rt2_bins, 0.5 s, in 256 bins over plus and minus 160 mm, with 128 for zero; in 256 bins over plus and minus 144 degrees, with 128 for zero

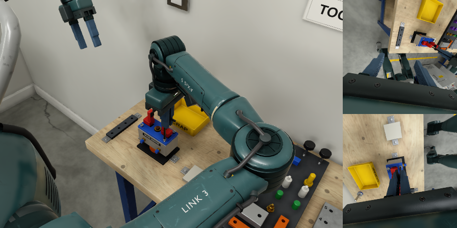R 464 -29 168, -1 0 -100, -100 -6 1, 4. L 491 295 262, -9 -44 -90, 1 -90 44, 73. Base. Camera 57 -368 707, 56 45 -69, 64 -77 2

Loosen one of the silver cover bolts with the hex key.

0 132 132 128 128 128 184 254 128 128 128 128 128 128 87 128 128 128
